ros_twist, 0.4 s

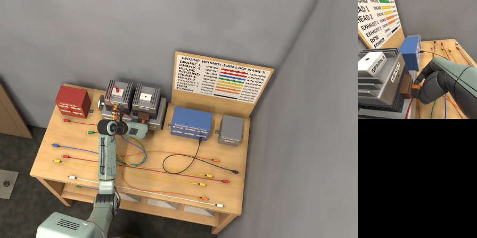R 738 70 126, 64 10 -77, -6 -98 -18, 2, tips 18 43 147, 23 74 151, 8 54 76, -14 52 67. Base. Camera 36 -247 1746, 43 8 -90, 30 -95 6

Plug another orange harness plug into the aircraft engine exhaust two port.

twist: {linear: {x: 0.000, y: 0.000, z: 0.000}, angular: {x: 0.00, y: 0.00, z: 0.00}}
gripper: {position: 0.008}
thumb: {thumb_x: 0.000, thumb_y: -0.011, thumb_z: 0.001}
index: {index_x: -0.003, index_y: 0.011, index_z: -0.002}
middle: {middle_x: 0.000, middle_y: 0.000, middle_z: 0.000}
ring: {ring_x: 0.000, ring_y: 0.000, ring_z: 0.000}
cmd_vel: {linear: {x: 0.000, y: 0.000}, angular: {z: 0.000}}
